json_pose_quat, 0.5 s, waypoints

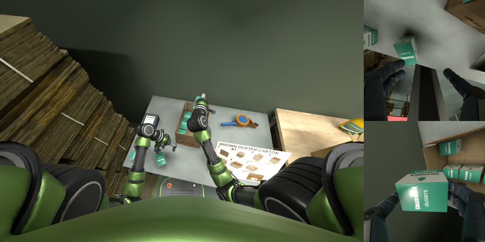R 567 -108 364, 69 -7 -73, -68 31 -67, 77, tips 0 -48 146, 12 46 147, -12 46 146. L 323 99 195, -21 -7 -98, 9 -99 5, 74, tips 0 46 145, 12 -45 147, -12 -45 147. Base. Head 0 60. Camera 99 -1 963, 50 0 -87, 0 -100 0
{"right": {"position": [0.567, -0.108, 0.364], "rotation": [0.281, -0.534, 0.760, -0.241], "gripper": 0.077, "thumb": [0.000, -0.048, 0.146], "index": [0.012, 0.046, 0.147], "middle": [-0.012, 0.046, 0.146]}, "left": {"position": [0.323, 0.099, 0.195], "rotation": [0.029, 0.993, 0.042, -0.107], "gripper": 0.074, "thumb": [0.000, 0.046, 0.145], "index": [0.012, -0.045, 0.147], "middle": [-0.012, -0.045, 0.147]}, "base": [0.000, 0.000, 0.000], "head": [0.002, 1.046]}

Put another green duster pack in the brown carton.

{"right": {"position": [0.567, -0.107, 0.364], "rotation": [0.279, -0.535, 0.761, -0.239], "gripper": 0.063, "thumb": [0.000, -0.039, 0.146], "index": [0.012, 0.036, 0.147], "middle": [-0.012, 0.036, 0.147]}, "left": {"position": [0.324, 0.100, 0.195]}, "base": [0.002, -0.009, 0.056]}
